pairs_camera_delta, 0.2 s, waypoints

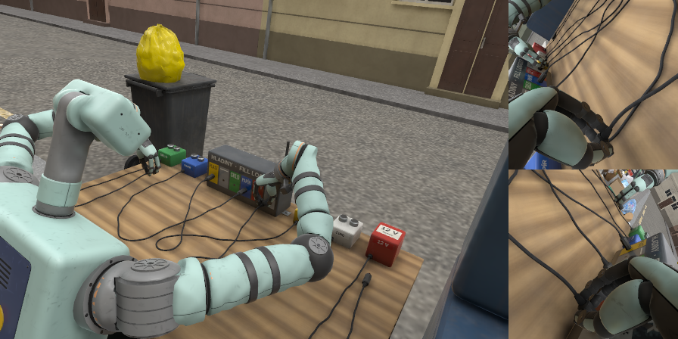R 30 95 1034, -1 84 54, -84 -30 45, 12, tips 14 29 104, 21 52 106, 5 55 105. L -339 5 1161, -4 86 52, -84 -31 45, 8, tips 13 -27 104, 21 -46 105, 5 -49 106. Base. Camera 575, 10 -90 -42

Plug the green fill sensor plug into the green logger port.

R: position x=+1 y=-8 z=-6 rotation rx=+0.0 ry=+0.1 rz=+0.0 grip=+3 thumb thumb_x=+0 thumb_y=-1 thumb_z=+0 index index_x=-1 index_y=+2 index_z=+0 middle middle_x=+0 middle_y=+2 middle_z=+0 | L: position x=+28 y=-26 z=-26 rotation rx=-0.2 ry=+0.9 rz=+0.4 grip=-8 thumb thumb_x=+2 thumb_y=-22 thumb_z=-9 index index_x=-3 index_y=+10 index_z=-4 middle middle_x=+0 middle_y=+11 middle_z=-6 | base forward=+0 left=+0 turn_left=+0.0
